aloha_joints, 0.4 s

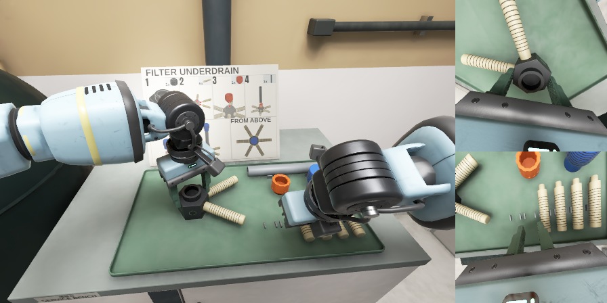R joints 129 48 -98 133 -107 82 -98, 450 -176 64, 37 2 -93, 7 -100 1, 26. L joints 129 15 -101 81 -79 84 96, 551 44 56, 0 1 -100, -51 86 1, 68. Torso joints 374. Base. Head -6 37. Camera 212 -9 430, 80 -8 -60, -10 -100 0
[2.255, 0.254, -1.762, 1.417, -1.386, 1.458, 1.670, 0.61, 2.251, 0.843, -1.705, 2.313, -1.868, 1.437, -1.715, 0.24, 0.374, 0.000, 0.000, 0.000, -0.099, 0.641]

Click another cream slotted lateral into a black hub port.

[2.278, 0.245, -1.804, 1.411, -1.357, 1.426, 2.127, 0.52, 2.246, 0.922, -1.713, 2.324, -1.883, 1.453, -1.696, 0.24, 0.374, 0.000, 0.000, 0.000, -0.098, 0.641]
